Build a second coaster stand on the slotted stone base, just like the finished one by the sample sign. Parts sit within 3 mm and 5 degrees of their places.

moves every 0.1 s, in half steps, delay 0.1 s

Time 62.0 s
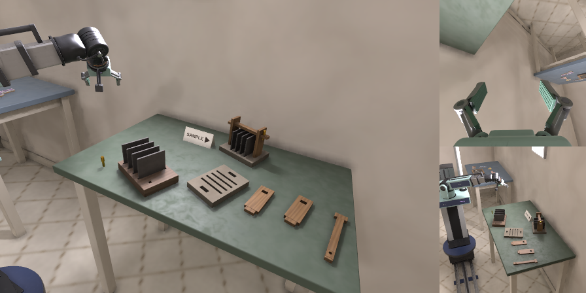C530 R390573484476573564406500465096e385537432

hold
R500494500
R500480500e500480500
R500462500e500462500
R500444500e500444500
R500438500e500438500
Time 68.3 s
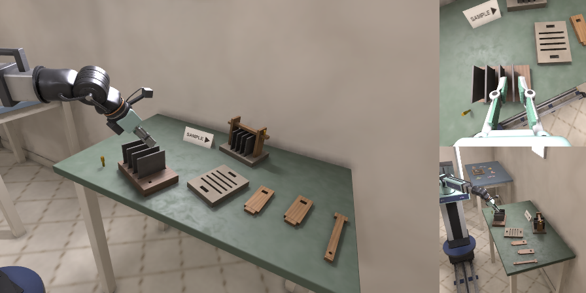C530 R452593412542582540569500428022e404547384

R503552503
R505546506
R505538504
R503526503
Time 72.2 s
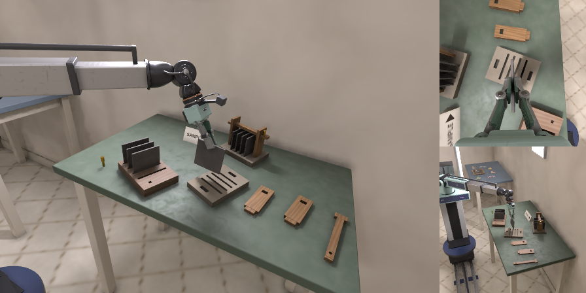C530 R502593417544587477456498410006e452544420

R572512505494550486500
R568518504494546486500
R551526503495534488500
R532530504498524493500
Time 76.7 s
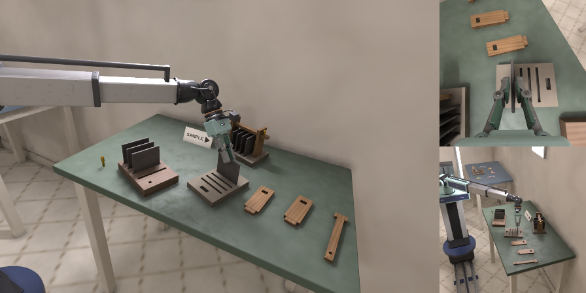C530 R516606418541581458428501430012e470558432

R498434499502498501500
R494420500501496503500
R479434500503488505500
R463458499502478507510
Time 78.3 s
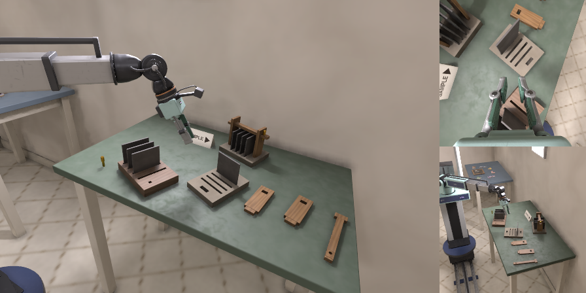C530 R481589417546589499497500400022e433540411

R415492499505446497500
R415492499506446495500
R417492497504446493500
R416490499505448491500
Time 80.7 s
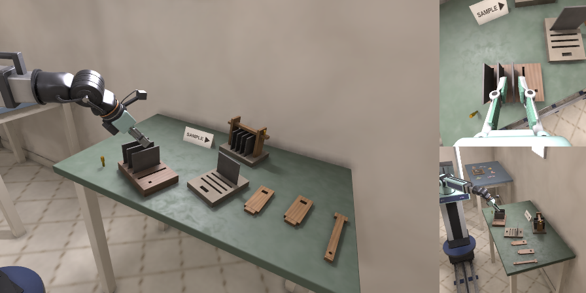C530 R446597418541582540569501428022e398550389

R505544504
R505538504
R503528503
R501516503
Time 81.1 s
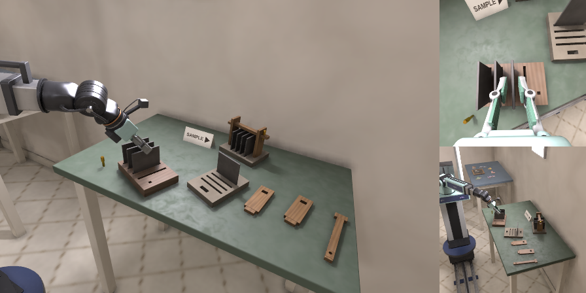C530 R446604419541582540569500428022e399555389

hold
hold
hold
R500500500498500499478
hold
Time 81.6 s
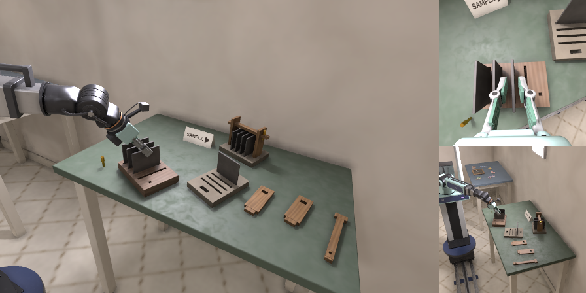C530 R446606419541582540569500428022e399557390

hold
hold
hold
hold
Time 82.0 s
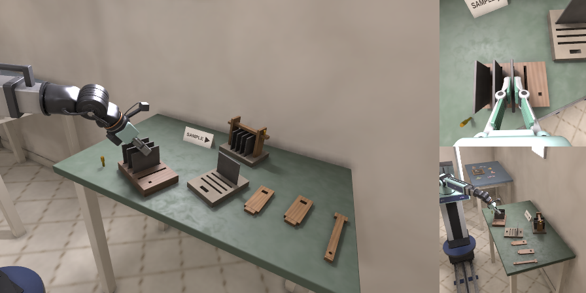C530 R446606419542582539569500428006e399557390

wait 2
R500480500
R501458498
R503430499
R505416497502502501500
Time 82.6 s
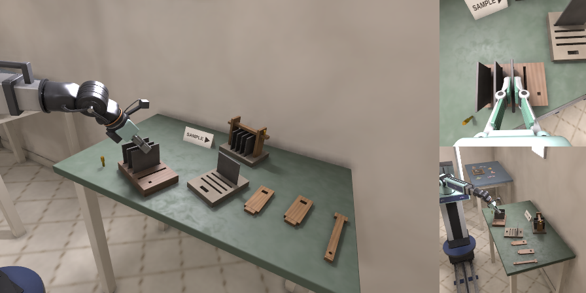C530 R447602419541582539569500428006e399555390

R520432498501512504500
R536458499500524508500
R553484498496536511500
R566496495496544513500
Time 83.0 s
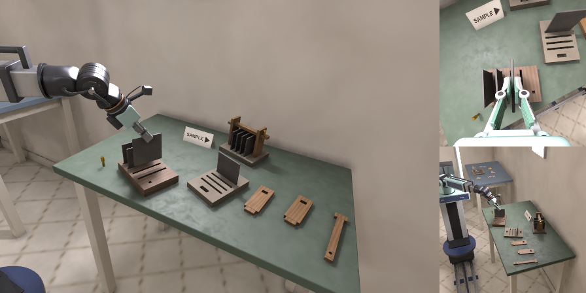C530 R450592419542583536564502423006e401546391

R573500495495548511500
R575502494495552511500
R577502494495552509500
R575502494495554509500
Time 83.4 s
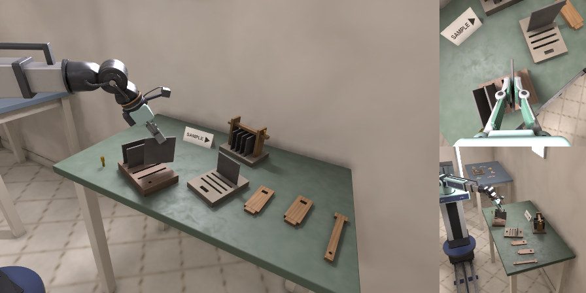C530 R461592418544587522541503409006e411544397

R577500495496554507500
R577500495496554505500
R577500494497554503500
R575500494497552501500
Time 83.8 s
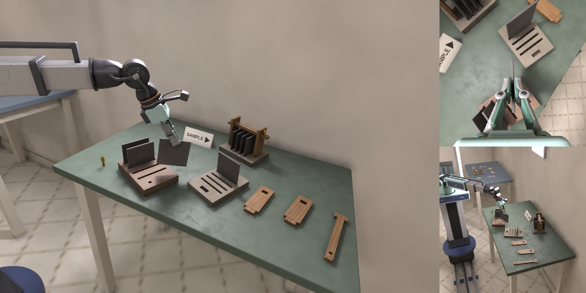C530 R473593417545589507513502401006e423543404

R575502494496552499500
R575502494497554497500
R575502494495554496500
R575500494495554494500
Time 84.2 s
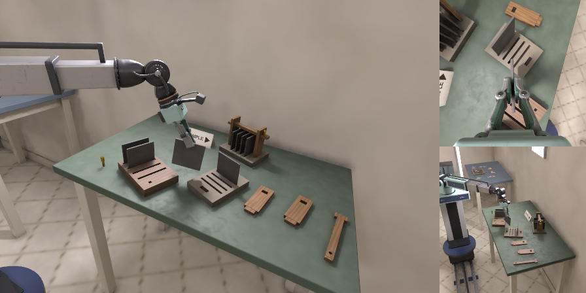C530 R484593416545589495488500401006e435543411

R575500494496552492500
R575500494495552490500
R575502494495552490500
R575504496495552488500
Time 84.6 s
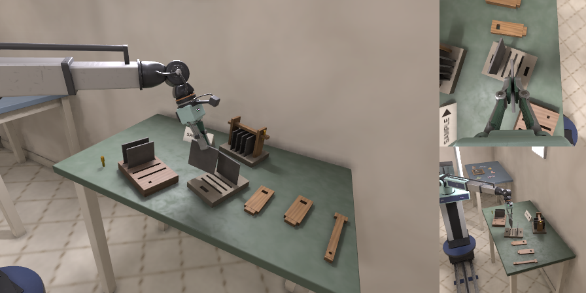C530 R497593415544587477456499410006e447544418

R573512495496550486500
R568520496496546486500
R554528496495536488500
R536530499496524492500
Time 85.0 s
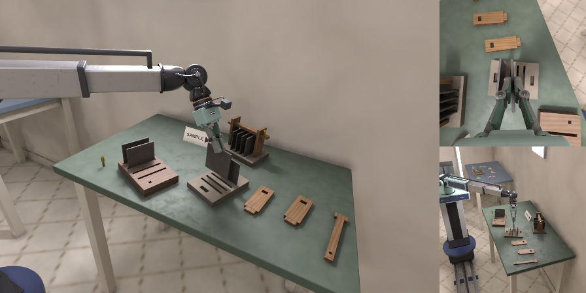C530 R507595414542584465436500423006e460547425

R517526499
R506516500
hold
hold
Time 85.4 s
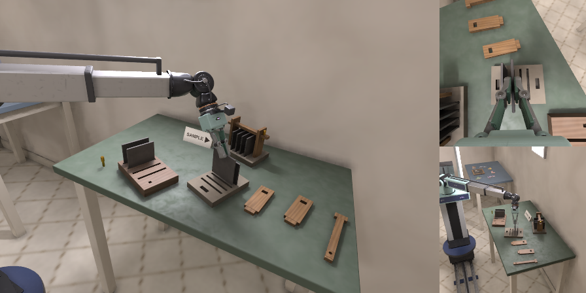C530 R512599414541582459428501430006e465552428

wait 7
R500500500
R500504500
R500506500
R500508500500502500500
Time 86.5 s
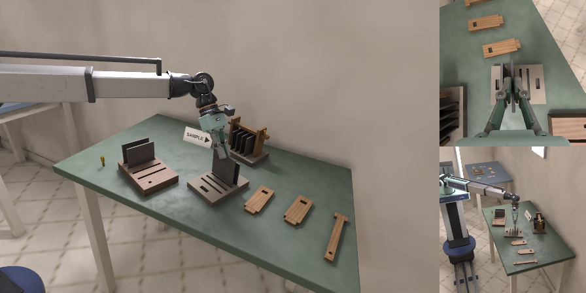C530 R512600414541582460428501430006e465553428

R498508499
R498510499
R500510500
R500512500
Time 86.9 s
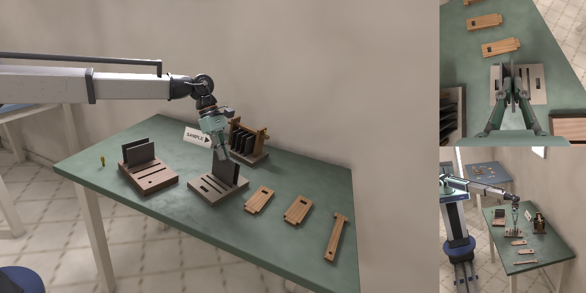C530 R512602414540582459428501431006e466554428

R500514500
R500514500
R500514500
R500512500
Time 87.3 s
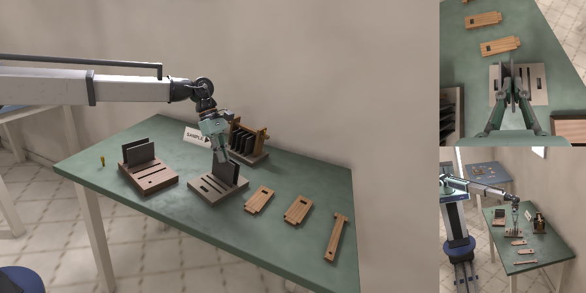C530 R512604414540582459428501431006e466556428

R500510500
R500508500
hold
hold
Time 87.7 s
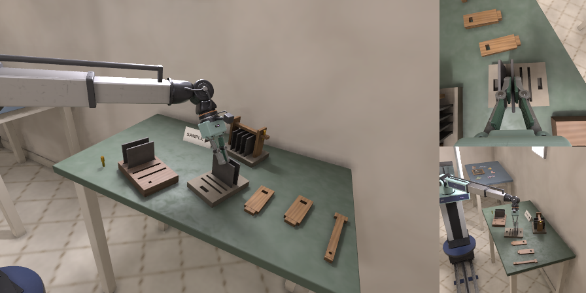C530 R512606414540582459428501431006e466557428

R500502500500500500510
R500502500500500500506
hold
hold
hold
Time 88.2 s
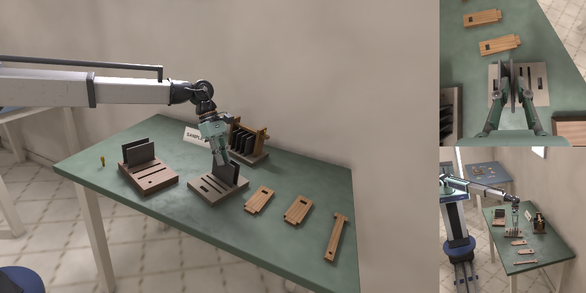C530 R512606414540582459428501431016e466558428

hold
R500480500
R499460502
R497432501
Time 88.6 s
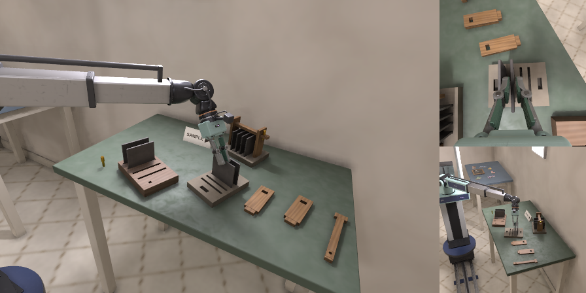C530 R512605414540582459428501431012e466557428

R493420502499496502500
R479434502501488504500
R461458505502476507510
R439480506503466511500
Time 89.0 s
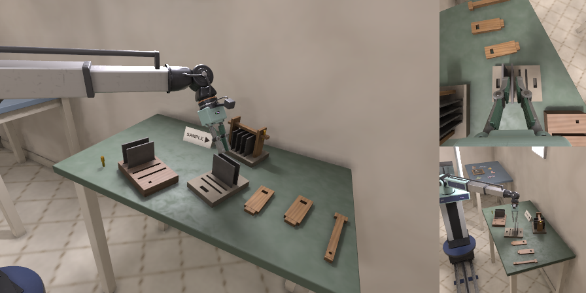C530 R511595414541582460429501429012e465548428

R426488509505456512500
R419490511505452512500
R415492511505448512500
R415492511505448512500
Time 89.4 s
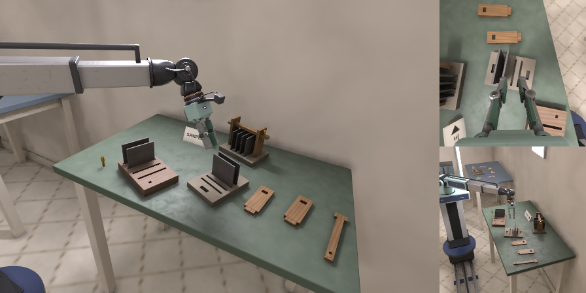C530 R499591416543586472448498414022e453544423

R415492511505448510500
R415492511506448508500
R415492511505446506500
R413490511505446504500
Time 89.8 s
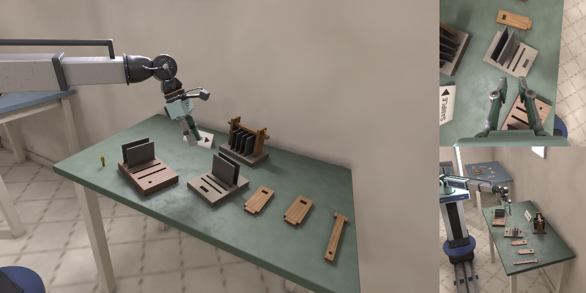C530 R485590418544589487475498403022e439541417

R413490511504446501500
R413490511504446499500
R415492511504446499500
R415492511505448497500
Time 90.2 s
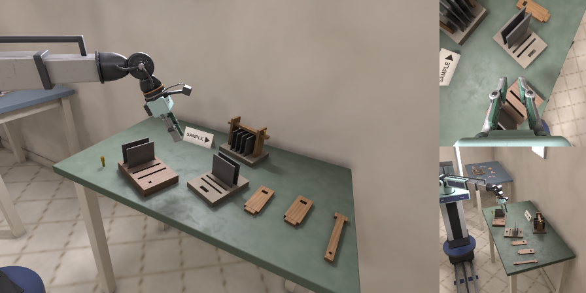C530 R472589419545589502504500400022e424540410

R413490511503448497500
R413490511504448493500
R413490511505446491500
R413492511505448491500
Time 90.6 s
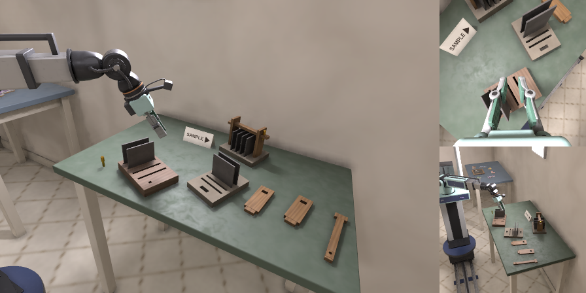C530 R458587421545588517532502405022e411539403

R415496511505448489500
R419508513504450487500
R427520513504454487500
R446532511504464489500
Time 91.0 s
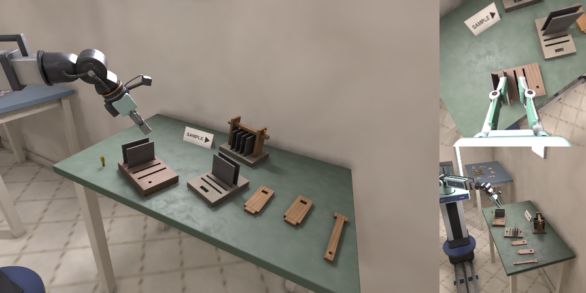C530 R445587423543584532558501418022e398540397

R465538510502476494500
R483532507
R494524505
hold
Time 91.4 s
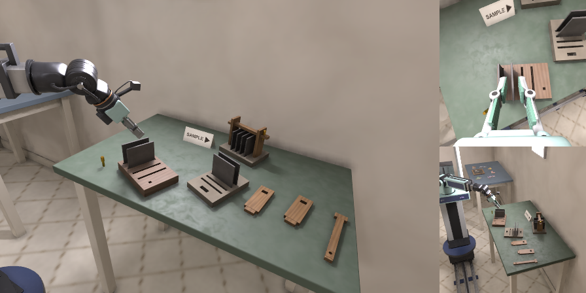C530 R439592424542583538568500427022e392545394

R500506500
hold
hold
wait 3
R502516501503498499500
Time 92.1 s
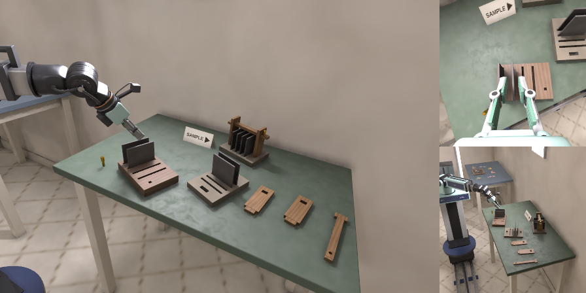C530 R439594424541583538568500427022e392547394

R503530503
R505540504
R505540504
R505540506
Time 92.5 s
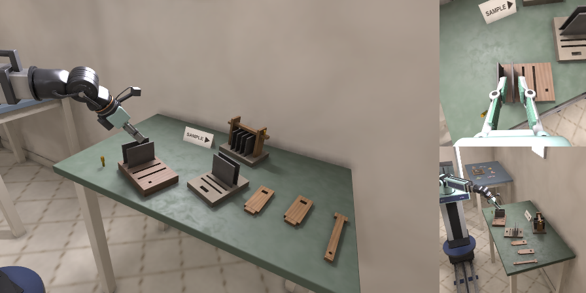C530 R439597424542582539569500427022e392550394

R505544506
R505538506
R503528503500498500500
R502516501
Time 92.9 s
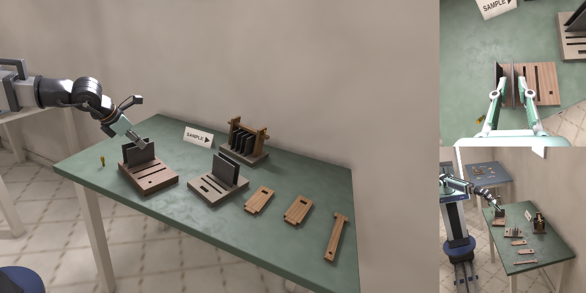C530 R440604425542582540569500427022e393555395

hold
hold
hold
R500500500500500500478
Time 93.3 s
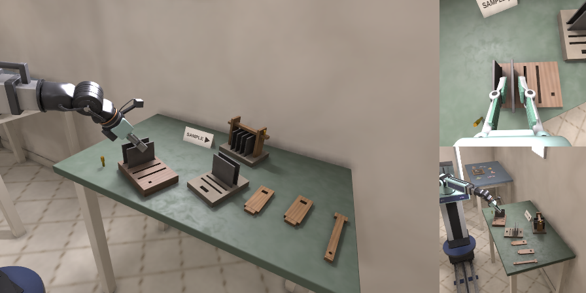C530 R440606425541582540569500428022e393557394

hold
hold
hold
hold
hold
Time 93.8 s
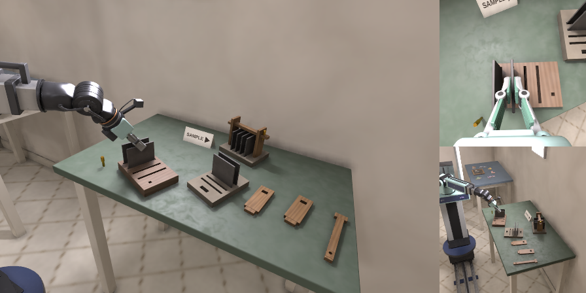C530 R440606425541582540569500428006e393557395

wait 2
R500480500
R500458500
R502430501500502500500
R505414497500504500500
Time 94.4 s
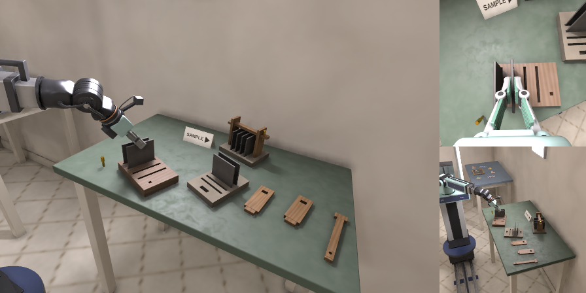C530 R440602425541582540569500428006e393555395

R520430496499514504500
R536458490498524508500
R556484488496536511500
R570498484496544513500
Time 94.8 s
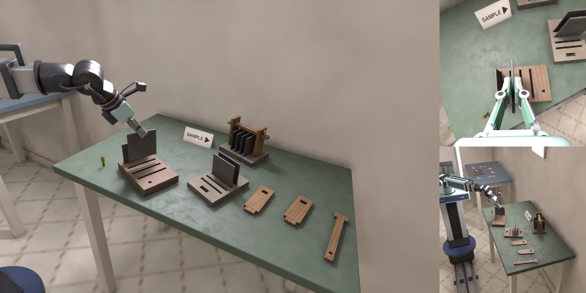C530 R444592425542583536563501423006e395546396

R574500483496550513500
R577502482496552511500
R577502482495552509500
R577502480495552509500
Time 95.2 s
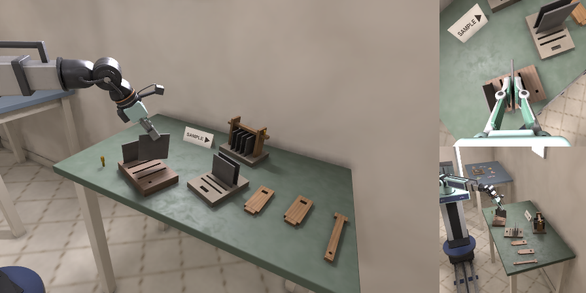C530 R455592422544587523541503409006e406544400

R577502480496554507500
R579500481494554505500
R577500482495554503500
R577500482496554501500
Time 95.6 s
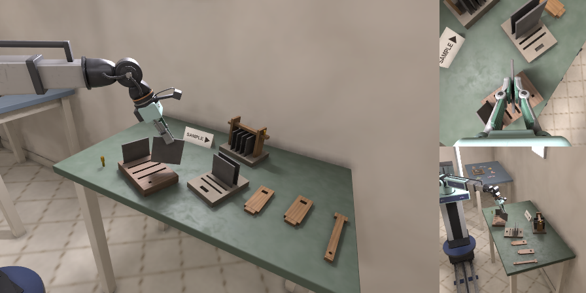C530 R468593419545589507513502401006e417543405

R577502482496554499500
R577502480494554498500
R579502482495554496500
R579500482495554494500
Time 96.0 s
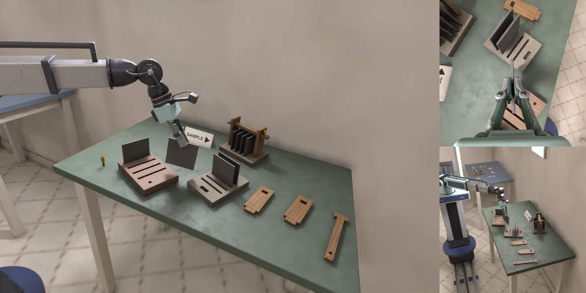C530 R480593416544589492483499401006e430543411

R577500482496552492500
R577500480495552490500
R577502480495552490500
R577504482493552487500
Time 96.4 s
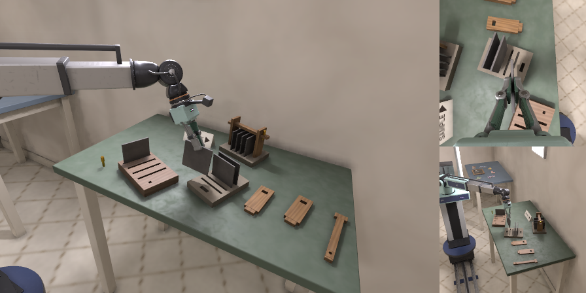C530 R492593413543587477456498410006e443544417

R574512483494550486500
R568520483494546486500
R554528487495536488500
R536530490496524492500
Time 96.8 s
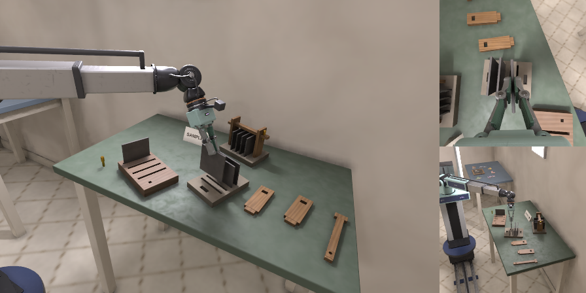C530 R504596410541583462433499426006e456547422

R518526495
R507516498
R502508501501502498500
hold
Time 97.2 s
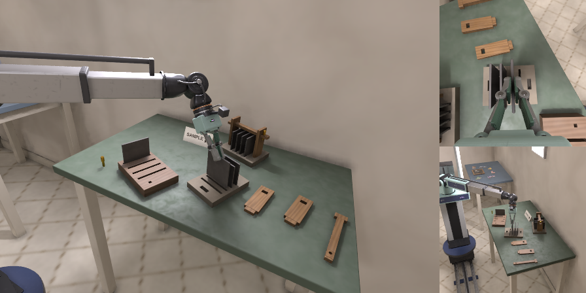C530 R507600410540582458428500431006e461552424

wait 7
R500500500
R500504500
R500506500
R500506500499498502500
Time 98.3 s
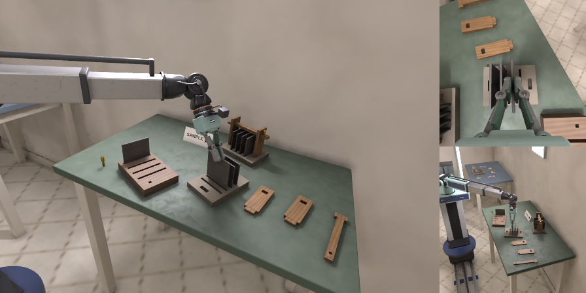C530 R507600410540582458428501431006e461553424

R500508500
R500510500
R500512500
R500512500
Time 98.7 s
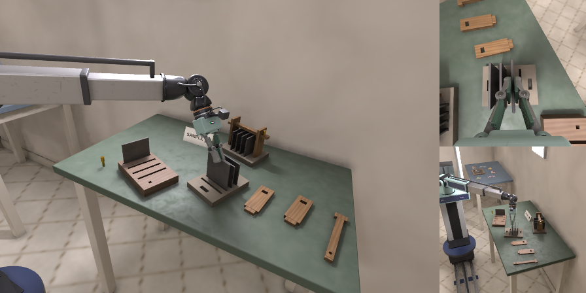C530 R508601410540582459428500431006e461554424

R500512500
R500514500
R500514500
R500512500
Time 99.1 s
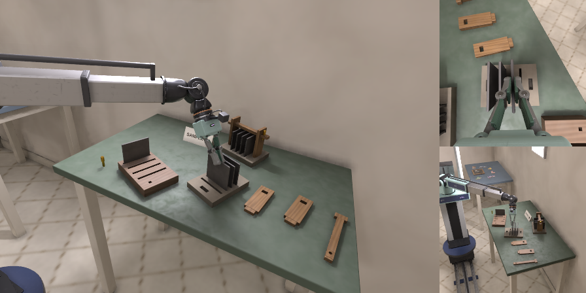C530 R508604410540582459428500430006e462556424

R500510500
hold
R499504502
hold
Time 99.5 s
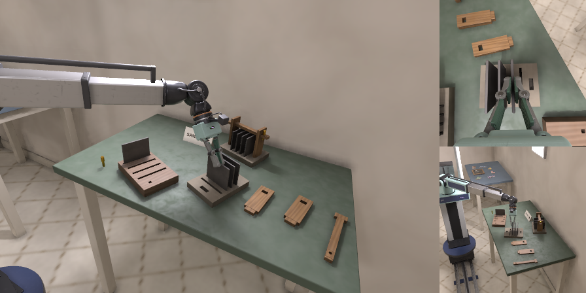C530 R508605410540582459428500430006e462557424

hold
hold
R500502500500500500510
R500502500500500500506
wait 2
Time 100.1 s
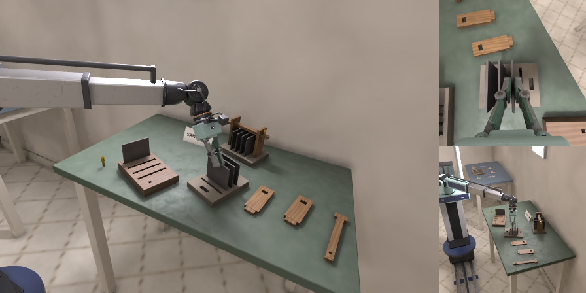C530 R508606410540582458428500430013e462558425

hold
hold
hold
R498480499
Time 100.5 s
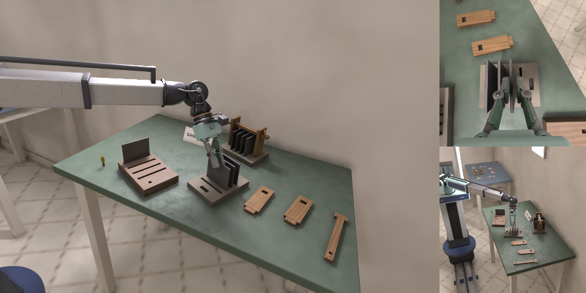C530 R508606410540582458428500430012e462558424

R498460499
R498432499
R493420502500498500500
R479434506501488504500
